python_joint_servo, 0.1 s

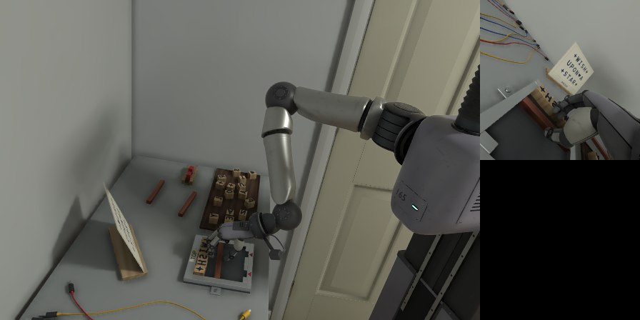R joints 93 44 37 122 9 78 -46, 449 -175 832, 26 -10 -96, 90 -33 28, 26, tips 12 19 105, 21 58 106, 6 57 106, -8 34 51. Torso joints 821. Base. Camera 681 500 1495, -30 -82 -48, -95 27 14
arm.servo_j([1.625, 0.770, 0.652, 2.133, 0.158, 1.365, -0.800])
arm.gripper.move(0.026)
arm.move_thumb(0.012, 0.019, 0.105)
arm.move_index(0.021, 0.058, 0.106)
arm.move_middle(0.006, 0.057, 0.106)
arm.move_ring(-0.008, 0.034, 0.051)
torso.move(0.821)
base.move(0.000, 0.000, 0.000)

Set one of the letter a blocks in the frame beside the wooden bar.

arm.servo_j([1.592, 0.756, 0.656, 2.115, 0.096, 1.420, -0.773])
arm.gripper.move(0.032)
arm.move_thumb(0.012, 0.016, 0.105)
arm.move_index(0.020, 0.063, 0.106)
arm.move_middle(0.006, 0.063, 0.105)
arm.move_ring(-0.008, 0.034, 0.054)
